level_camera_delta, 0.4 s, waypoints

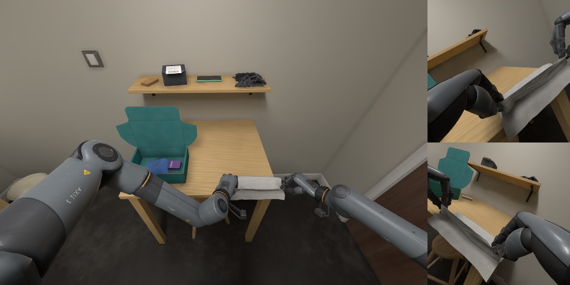R 310 621 393, -42 86 29, -29 -43 85, 0, tips 15 42 123, 24 49 124, 6 50 125, -13 48 121. L 91 621 393, 27 89 37, -21 43 -88, 0, tips 13 -43 123, 24 -49 125, 6 -52 127, -13 -47 121. Base. Head 0 42. Camera 1450, 0 67 74, 100 0 0

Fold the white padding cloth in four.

R500519489t506528487i498483492m500489495r500500500 L500518489t508472487i498518492m500514493r499500500 B500500500 E499500
